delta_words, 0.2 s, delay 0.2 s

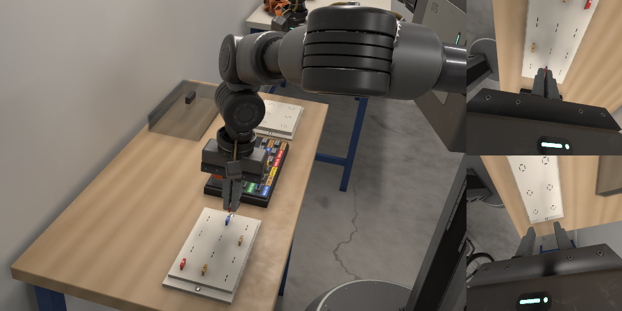R 186 488 1273, 0 100 0, -96 0 28, 38. L 34 561 720, 0 100 0, -96 0 28, 4. Camera 639, 4 53 85, 100 -7 0

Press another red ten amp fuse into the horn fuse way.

R right 0 L right 36 up 1 away 87 tipaway 0 close 4
